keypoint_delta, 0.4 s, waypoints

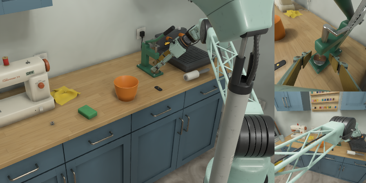R 151 1024 1936, -67 73 11, 15 0 99, 83. Camera 1093, 1 54 84, 100 -2 0

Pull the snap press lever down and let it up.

R600457483499501500500502499
